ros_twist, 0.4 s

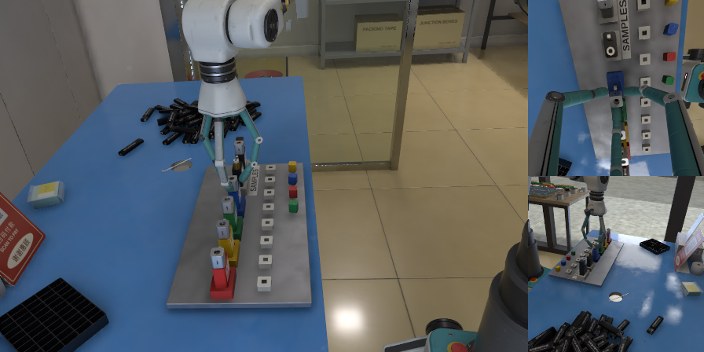R 562 -77 93, 0 0 -100, -89 46 0, 28, tips 0 -20 200, 17 10 200, -18 11 200. Base. Camera 338 584 538, 20 -82 -54, -98 -20 -6

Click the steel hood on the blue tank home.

twist: {linear: {x: 0.000, y: -0.001, z: 0.014}, angular: {x: 0.00, y: 0.00, z: 0.00}}
gripper: {position: 0.032}
thumb: {thumb_x: 0.000, thumb_y: 0.000, thumb_z: 0.000}
index: {index_x: 0.000, index_y: 0.000, index_z: 0.000}
middle: {middle_x: 0.001, middle_y: -0.004, middle_z: -0.002}
cmd_vel: {linear: {x: 0.000, y: 0.000}, angular: {z: 0.000}}
